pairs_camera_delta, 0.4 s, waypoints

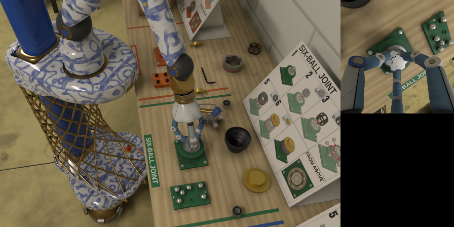R 66 82 964, 16 82 54, -78 44 -44, 28, tips 0 -23 145, 18 10 146, -20 11 146. Base. Camera 867, 0 -64 -77

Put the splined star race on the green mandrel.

position x=+0 y=+0 z=+0 rotation rx=+0.2 ry=+0.0 rz=+0.0 grip=+5 thumb thumb_x=+0 thumb_y=-3 thumb_z=+0 index index_x=+3 index_y=+2 index_z=+0 middle middle_x=-3 middle_y=+2 middle_z=+0 | base forward=+0 left=+0 turn_left=+0.0
